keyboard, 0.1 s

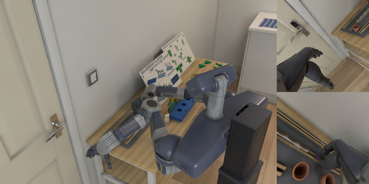R -65 1086 1393, 0 100 0, -85 0 53, 1, tips 15 38 124, 25 54 126, 6 54 125, -10 40 59, -21 40 53. L -224 940 852, 0 100 0, 69 0 -72, 96, tips 15 12 123, 21 -106 124, 4 -106 125, -13 -107 122, -28 -104 102. Base. Camera 1891, -3 55 84, 100 5 0

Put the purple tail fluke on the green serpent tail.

R> a1 r9 x1 ring 0 1 -1 little 0 1 -2
